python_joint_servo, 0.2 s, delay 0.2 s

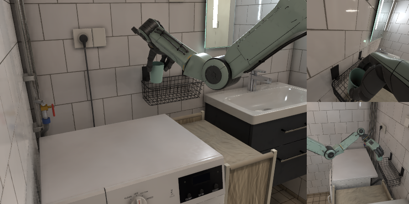R joints -21 41 76 -44 -89 91, 821 123 246, 49 6 -87, 30 -95 11, 59, tips 20 17 148, 28 94 150, 5 95 150, -16 89 146. Torso joints 716. Camera -280 619 474, 87 -38 -32, -40 -91 -3
arm.servo_j([-0.365, 0.718, 1.333, -0.766, -1.554, 1.583])
arm.gripper.move(0.059)
arm.move_thumb(0.020, 0.017, 0.148)
arm.move_index(0.028, 0.094, 0.150)
arm.move_middle(0.005, 0.095, 0.150)
arm.move_ring(-0.016, 0.089, 0.146)
torso.move(0.716)

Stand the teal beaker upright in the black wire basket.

arm.servo_j([-0.271, 0.761, 1.202, -0.763, -1.454, 1.655])
arm.gripper.move(0.044)
arm.move_thumb(0.019, 0.029, 0.147)
arm.move_index(0.027, 0.087, 0.149)
arm.move_middle(0.005, 0.090, 0.149)
